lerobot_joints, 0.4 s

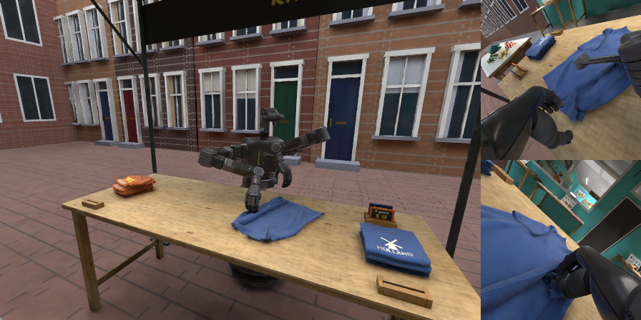R joints 108 51 -115 123 31 -89 112, 531 -271 27, 26 -16 -95, 82 -48 31, 0, tips 16 44 121, 21 59 125, 4 59 124, -12 57 122, -28 59 109. L joints 124 9 -101 123 75 -86 131, 385 -46 102, -2 -15 -99, -98 -22 5, 49, tips 15 -15 124, 21 -79 125, 4 -79 125, -12 -80 122, -28 -82 109. Torso joints 183. Base. Camera 1510 -707 545, -92 33 -22, 34 94 0
{"right_j1.pos": 108.1, "right_j2.pos": 51.1, "right_j3.pos": -115.4, "right_j4.pos": 122.9, "right_j5.pos": 31.1, "right_j6.pos": -88.9, "right_j7.pos": 111.9, "right_grip.pos": 0, "right_thumb_x.pos": 16.1, "right_thumb_y.pos": 43.7, "right_thumb_z.pos": 121.1, "right_index_x.pos": 20.9, "right_index_y.pos": 58.6, "right_index_z.pos": 124.7, "right_middle_x.pos": 4.0, "right_middle_y.pos": 59.2, "right_middle_z.pos": 123.7, "right_ring_x.pos": -12.2, "right_ring_y.pos": 57.2, "right_ring_z.pos": 122.0, "right_little_x.pos": -27.9, "right_little_y.pos": 59.0, "right_little_z.pos": 109.0, "left_j1.pos": 124.1, "left_j2.pos": 9.1, "left_j3.pos": -100.9, "left_j4.pos": 122.8, "left_j5.pos": 74.9, "left_j6.pos": -85.8, "left_j7.pos": 130.5, "left_grip.pos": 51, "left_thumb_x.pos": 14.9, "left_thumb_y.pos": -14.7, "left_thumb_z.pos": 124.4, "left_index_x.pos": 20.8, "left_index_y.pos": -78.9, "left_index_z.pos": 125.0, "left_middle_x.pos": 4.1, "left_middle_y.pos": -78.9, "left_middle_z.pos": 125.2, "left_ring_x.pos": -12.4, "left_ring_y.pos": -80.3, "left_ring_z.pos": 121.6, "left_little_x.pos": -27.6, "left_little_y.pos": -81.9, "left_little_z.pos": 109.2, "t1.pos": 183.0, "forward.pos": 0.0, "left.pos": 0.0, "turn_left.pos": 0.0}

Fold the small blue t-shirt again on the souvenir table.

{"right_j1.pos": 108.0, "right_j2.pos": 51.3, "right_j3.pos": -115.4, "right_j4.pos": 122.7, "right_j5.pos": 31.0, "right_j6.pos": -88.6, "right_j7.pos": 111.7, "right_grip.pos": 0, "right_thumb_x.pos": 17.4, "right_thumb_y.pos": 55.6, "right_thumb_z.pos": 116.8, "right_index_x.pos": 20.7, "right_index_y.pos": 47.0, "right_index_z.pos": 122.0, "right_middle_x.pos": 3.8, "right_middle_y.pos": 54.0, "right_middle_z.pos": 123.0, "right_ring_x.pos": -12.2, "right_ring_y.pos": 52.9, "right_ring_z.pos": 122.0, "right_little_x.pos": -28.0, "right_little_y.pos": 54.4, "right_little_z.pos": 109.0, "left_j1.pos": 124.1, "left_j2.pos": 9.1, "left_j3.pos": -100.9, "left_j4.pos": 122.8, "left_j5.pos": 74.9, "left_j6.pos": -85.8, "left_j7.pos": 130.5, "left_grip.pos": 52, "left_thumb_x.pos": 15.0, "left_thumb_y.pos": -14.4, "left_thumb_z.pos": 124.4, "left_index_x.pos": 20.8, "left_index_y.pos": -78.6, "left_index_z.pos": 125.0, "left_middle_x.pos": 4.1, "left_middle_y.pos": -79.0, "left_middle_z.pos": 125.2, "left_ring_x.pos": -12.4, "left_ring_y.pos": -80.2, "left_ring_z.pos": 121.6, "left_little_x.pos": -27.6, "left_little_y.pos": -82.1, "left_little_z.pos": 109.2, "t1.pos": 183.0, "forward.pos": -0.1, "left.pos": -0.2, "turn_left.pos": 0.0}
